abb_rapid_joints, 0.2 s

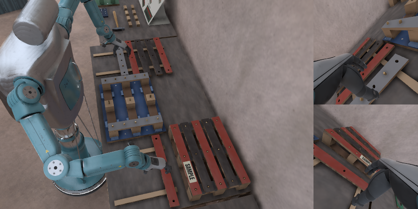R joints 48 48 -40 79 56 -59 6, 580 -360 147, 0 0 -100, 98 20 0, 82, tips 15 -2 125, 21 95 126, 4 95 126. L joints -5 106 -52 119 -16 -24 123, 296 490 86, 0 0 -100, -99 -17 1, 74, tips 15 -2 125, 21 -91 126, 4 -91 125. Torso joints 416. Base. Camera 557 -851 1245, 0 63 -78, 100 6 5
T_ROB_R: MoveAbsJ [47.5,48.0,-39.9,79.5,55.7,-59.1,6.3], vmax, fine, tool0;
T_ROB_R: g_MoveTo 82.0;
T_ROB_R: Set_thumb [14.6,-2.2,124.7];
T_ROB_R: Set_index [21.0,94.8,125.7];
T_ROB_R: Set_middle [3.5,94.8,125.5];
T_ROB_L: MoveAbsJ [-4.6,106.5,-52.3,119.2,-16.0,-23.9,123.4], vmax, fine, tool0;
T_ROB_L: g_MoveTo 74.5;
T_ROB_L: Set_thumb [14.8,-1.7,124.5];
T_ROB_L: Set_index [20.9,-91.1,125.6];
T_ROB_L: Set_middle [4.4,-91.2,125.5];
Set_torso [416.2];
Set_base [0.0,0.0,0.0];

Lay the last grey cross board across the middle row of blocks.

T_ROB_R: g_MoveTo 82.3;
T_ROB_R: Set_thumb [14.7,-2.1,124.7];
T_ROB_R: Set_index [21.0,95.0,125.6];
T_ROB_R: Set_middle [3.6,95.1,125.5];
T_ROB_L: MoveAbsJ [-4.7,103.0,-53.6,116.2,-14.4,-27.5,124.8], vmax, fine, tool0;
T_ROB_L: Set_thumb [14.9,-2.2,124.5];
T_ROB_L: Set_index [20.8,-91.3,125.6];
T_ROB_L: Set_middle [4.5,-91.2,125.5];
Set_base [-0.1,0.2,0.0];
